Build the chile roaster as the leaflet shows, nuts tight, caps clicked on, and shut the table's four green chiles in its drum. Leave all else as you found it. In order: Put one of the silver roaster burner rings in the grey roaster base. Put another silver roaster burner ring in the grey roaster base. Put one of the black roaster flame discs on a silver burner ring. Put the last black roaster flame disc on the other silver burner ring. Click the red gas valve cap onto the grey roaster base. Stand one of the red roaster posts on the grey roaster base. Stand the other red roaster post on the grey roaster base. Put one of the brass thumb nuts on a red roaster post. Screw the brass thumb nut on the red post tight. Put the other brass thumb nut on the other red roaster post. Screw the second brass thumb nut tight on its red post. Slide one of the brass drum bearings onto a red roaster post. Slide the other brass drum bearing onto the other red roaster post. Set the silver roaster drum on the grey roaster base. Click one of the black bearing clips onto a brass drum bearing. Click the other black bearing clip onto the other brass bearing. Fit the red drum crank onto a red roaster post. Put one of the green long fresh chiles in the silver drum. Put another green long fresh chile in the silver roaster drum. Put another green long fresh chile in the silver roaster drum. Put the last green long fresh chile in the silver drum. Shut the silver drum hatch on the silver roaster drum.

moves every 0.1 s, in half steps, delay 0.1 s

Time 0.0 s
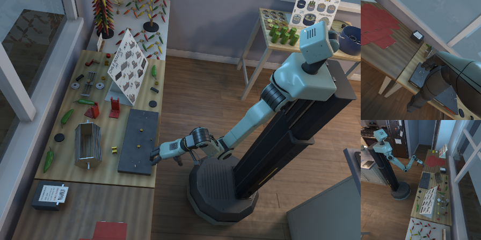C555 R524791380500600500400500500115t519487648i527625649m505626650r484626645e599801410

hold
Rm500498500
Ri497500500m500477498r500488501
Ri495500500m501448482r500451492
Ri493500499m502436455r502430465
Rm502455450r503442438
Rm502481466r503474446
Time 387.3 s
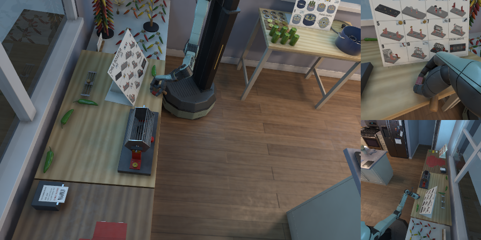C555 R504836531466582454420500560012t521534649i521578650m508552588r487548578e566816622

R502448498t500505499i500497499m500500496r500500497
R502446500t501504499r500501497
R500444500
R498446498t502504499
R488452482504498496500
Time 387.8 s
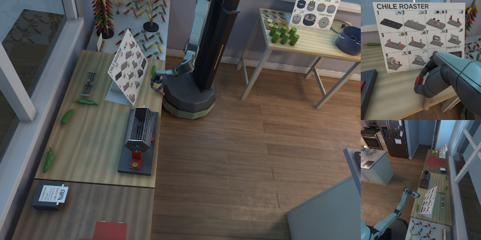C555 R504824531466582454420500560012t519534649i520578650m508552582r486549573e565814619

R476462467509494495500
R467486458509492493500
R469510458509494493500
R481526476504496496500t501505499i501495499
R495532493m500501499r500501500
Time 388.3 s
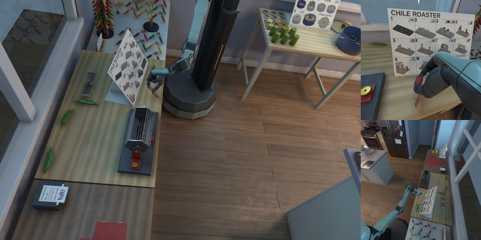C555 R498818522472587459417500556012t520534649i520578650m508552582r486549572e560804609

R507532511t501506499i501494499m500501498r500501499
R514526520t501507499m500501498r500501498
R515522526i500493499m500500498
R517522528m500500498r500501498
R517526524
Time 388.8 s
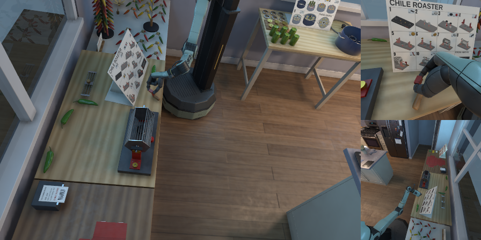C555 R499825525472586458417500555012t522535649i521578650m508553580r486550571e561808613

R516526522
R514530520t500505499i501495499
R510532517t500504499i501497499m500500501r500499501
R507532513m500500502r500499502
R505530509i500496499m500499503
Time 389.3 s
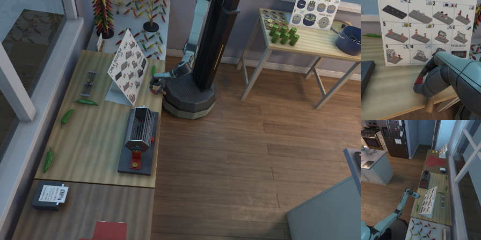C555 R503833531472586458417500555012t521535649i521578650m508553579r486551570e564814620

R502518504t500503499r500499502
hold
hold
R500502500t500502500i500498500
R500500500t500501500i500501500r500501499
Rt500499500
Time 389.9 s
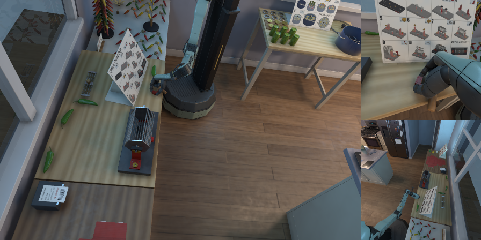C555 R504836532472586458417500555012t521534649i520578650m508552581r486549572e564816622

Ri500501500
Rt500499500i500501500
R498500502t500499500i500502500
Rt500494500i499506500r500499501
Rt499490500i499510500m500500503r500499504
Rt498491500i498510500m500501504r500499506
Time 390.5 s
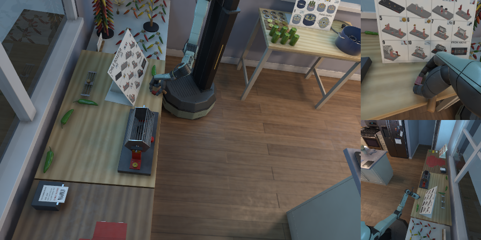C555 R504836532472587458417500555019t521530649i520583650m508552582r487550572e564816622

Rt499496500i499508500m500501504r500499506
Rt499500500m500500505
Rm500500503
Ri499500500m500500503r500500501
R500502498t499504499i500497499m500500501
Rt500508499i501493499m500500497r500500497
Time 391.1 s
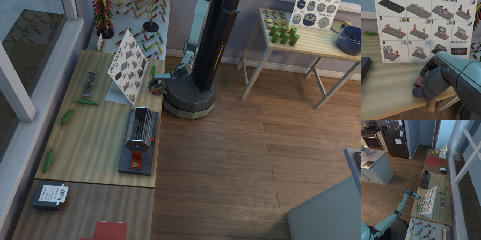C555 R504836532472587458417500555030t520524649i519592650m508553589r487548579e564816622

hold
Rm500500496r500500496
Rt499495501i500502501m500500503r500500503
R500488500t498493501m500500503
R500464500t498492501
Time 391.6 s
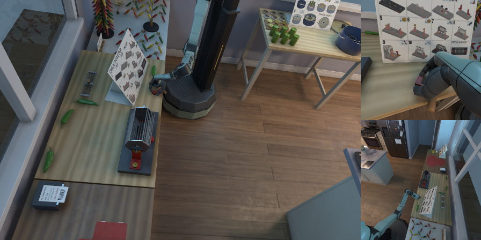C555 R504836532472587458417500556020t521530648i520586649m508553586r487548576e564816622

R507450509496502504500t499497500m500500502
R521452529491506507500
R522472533491506507500t500501500
R512500518493504505500
R504514504496502504500
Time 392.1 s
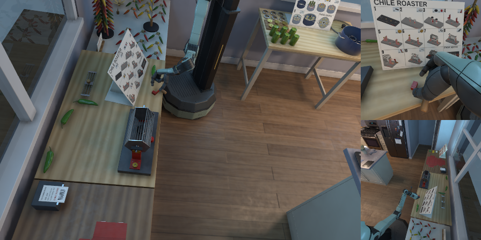C555 R507826536468583455418500558028t519524649i520588650m508553590r487548580e566817624

hold
R500502500
hold
hold
hold
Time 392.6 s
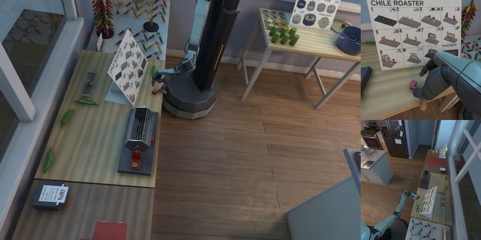C555 R507828536466582454419500559027t519524649i520588650m508553590r487548580e567819625

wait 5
R498498502
hold
hold
hold
R493514495
R485526488500496500500
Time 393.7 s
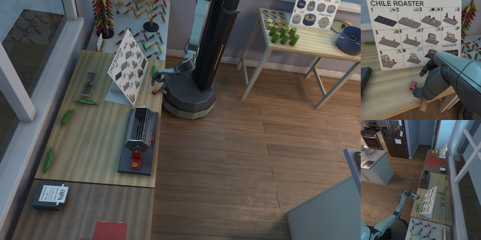C555 R507828537466582454419500559027t519524649i520588650m508553590r487548580e567819625

R484530484
R490530485
R492526485
R493520487
R495512493
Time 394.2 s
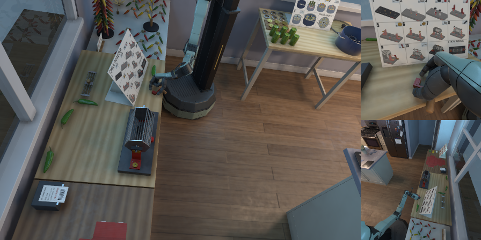C555 R503836533467582453418500557027t519524649i520588650m508553590r487548580e566818625

hold
hold
Rt499502500i499498500
Rt500506500i500495500
R498506502i500495500
Rt499506500i500494500
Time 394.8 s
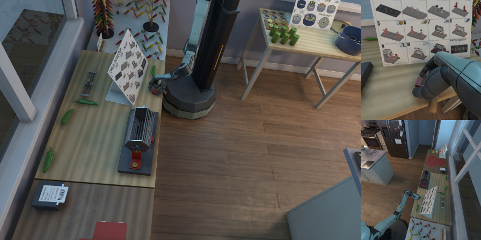C555 R503836532467582452418500557025t520525649i520587650m508553590r487548580e565818625

Rt499506500i501494500
Rt499506500i501494500
Rt499507499i501494500
Rt498507499i500494500
Rt498503499i500498499
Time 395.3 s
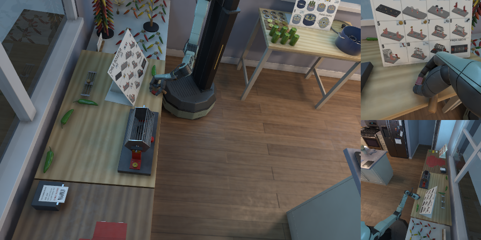C555 R503836532467582452418500557015t521532650i521579650m508553590r487548580e565818625

Rt498506498i500495498m500500498r500500499
R500502500t499508498i501493498m500499496r500500496
R500484502
R498464502m500500496r500500496
R500448500t500505499i500496499m500500496r500500497
R502444500m500500496r500501497
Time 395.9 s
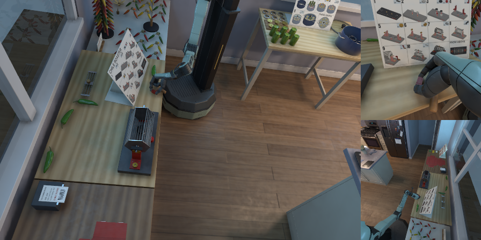C555 R503833532467582453418500557012t520533649i521577650m508552586r487549575e565817624

R502444498m500500497
R498446496t501505499m500501499
R488452481504498496500
R478462461507498495500
R474486451509498493500
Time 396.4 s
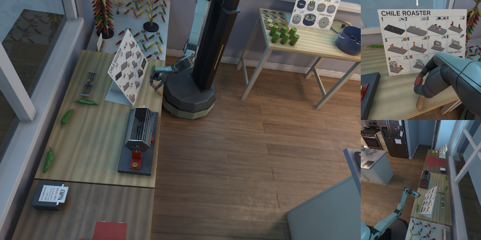C555 R502819531467582453418500557013t520533649i521577650m509553582r487550573e563812617

R475510451509498493500t502505499
R485526470506498497500t502506499i501495499
R497532494i501494499m500500499r500501499
R507532511t501507498m500500498r500501498
R512528519i501493498m500500497r500501498
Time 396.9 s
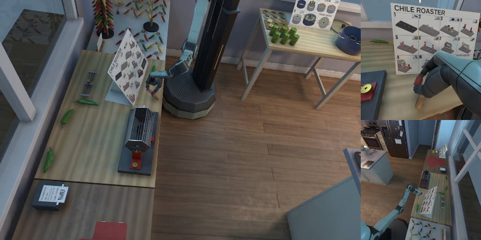C555 R497820521472587459417500556013t521534649i521577650m509553582r487550572e560804609

R515522524r500500498
R517520528t500506499
R517522526
R515528524
R514530520
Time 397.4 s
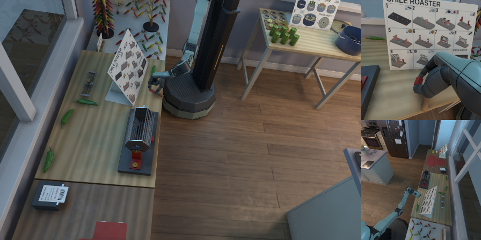C555 R501827527472587458417500555012t521534649i521577650m509553579r487550570e562811616

R510532515
R507532513
R505530509t500506499i500495499
R504518504t500504499i500497499m500500501r500500501
R502506500m500500502r500500502
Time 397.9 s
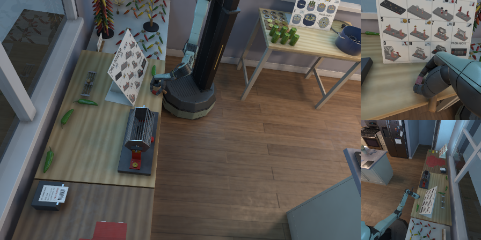C555 R504836531472587459417500555012t521534649i521577650m509553579r487550570e564815621

hold
Rm499500502r500499502
Rt499503500m500500501r500500501
R500502500t500501500i500499500m500500499r500500499
Rt500499500i500501500
R500500500
Rt500499500i500501500
Rt500499500i500501500
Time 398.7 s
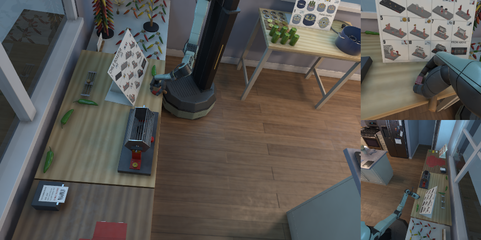C555 R504836531472587459417500555014t522533649i521579650m508553580r487550571e564815621

Rt500496500i499504500
Rt499492500i499508500m500500503r500499503
Rt498490500i499510500r500499506
Rt498494500i499509500r500499506
Rt498496500i499506500m499500507r500499505
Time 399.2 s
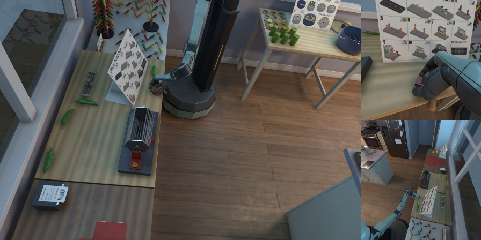C555 R504836531472587459417500555026t521525649i520587650m508553582r487549575e565815621

Rt498498500
Rr500500502
R498488500t499504500i501497500
R500466500t499508499i501493499m500500497r500501497
R505450511496500502500m500500496r500500496
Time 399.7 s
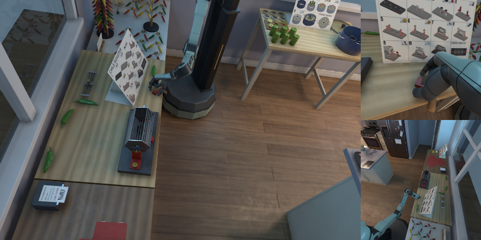C555 R504835531472587459417500555029t520524649i519591650m508553589r487548579e564815621

R517452530491496505500i500495499
R518472534489494507500t500495501i499502501m500500503r500499503
R512500521491496505500m500499504r500500504
R501514506496498504500m500500503
Rm500501502
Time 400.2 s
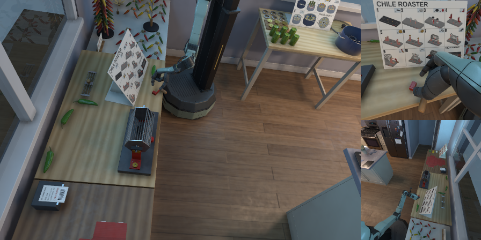C555 R507827537470582452415500553025t519526649i519588650m508552588r487548579e566819627

R500504500t500499500
hold
hold
hold
hold
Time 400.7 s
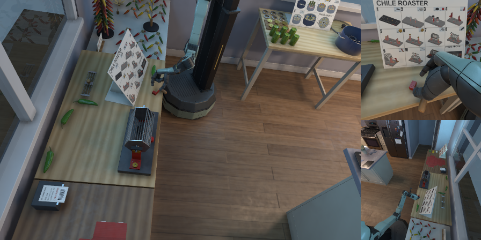C555 R507828537470582451415500553027t519525649i519588650m508553589r487549580e567820628

hold
R497512492500502500500
R494524483498504500500
R490530481
R490528485500502500500
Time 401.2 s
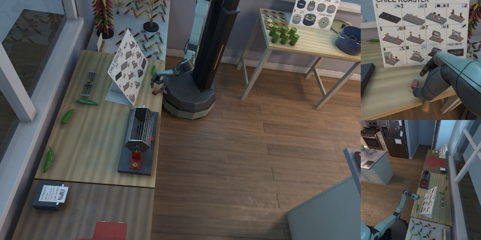C555 R506832534469582451416500554027t519525649i519588650m508553589r487549580e567819627

R491524487
R493520489
R495512491
hold
Ri500499500
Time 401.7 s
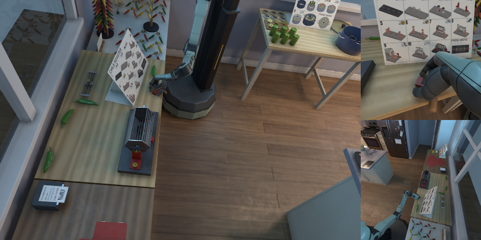C555 R504836531469582452416500555027t520525649i519588650m508553589r487549580e566818625

hold
Rt499502500i500498500
Rt499505500i500495500
hold
R498504502t499505500i500494500
Rt499505500i500494500
Rt499505500i500494500
Rt499505500i501494500
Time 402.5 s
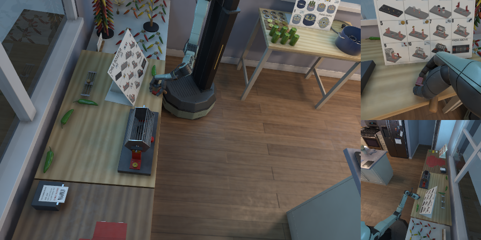C555 R504836531469582451416501555019t520530649i520582650m508553589r487549580e566818625

Rt499506500i501494500
Rt499506500i501496500
Rt499504499i500496499
Rt499508497i501493497m500500496r500500497
Rr500500496
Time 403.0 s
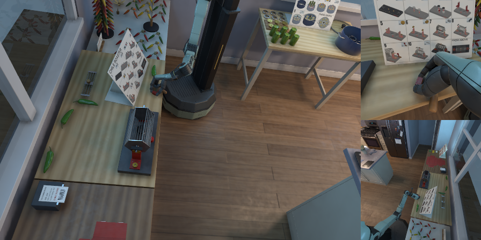C555 R504836531469582451416501554014t521533650i521577651m508553590r487549580e566818625

R500500502t499510498i501492499m500500496
R500482502m500500496r500500497
R500462502m500500496r500500497
R500448500t501506499i501493498m500500496r500500497
R502446500i501494498r500501498
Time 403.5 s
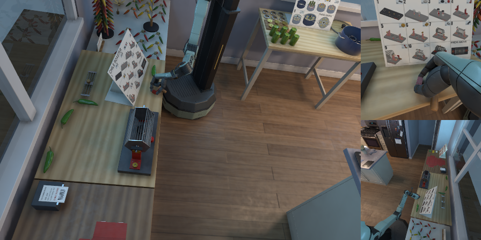C555 R504832531469582452416500555012t519534649i521577651m508553583r487549574e565818624

R500444498m500500499
R498446496m500500501
R488452482504500498500t502506499
R476462465509500495500t502507499
R469486452509502493500t502508498i501493498
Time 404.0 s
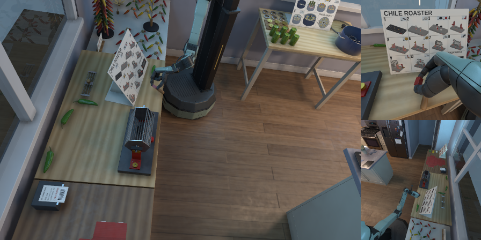C555 R503818530469582453416500554013t520533649i521577650m508553581r487550572e564813618

R471508452509502495500m500500499r500501499
R483526472506500497500t501509498i500492498m500500498
R495534493m500500497r500501498
R505534511i501492498
R512528519
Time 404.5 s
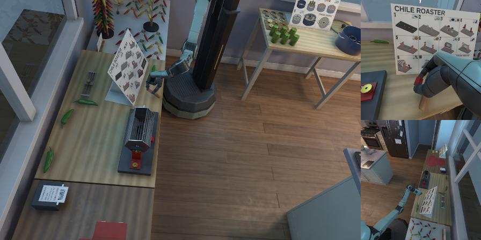C555 R497821521472587459417500555012t520534649i521577650m508553580r487551571e560804609

R515520524
R517518528
R517522526
R515526524
R514530520
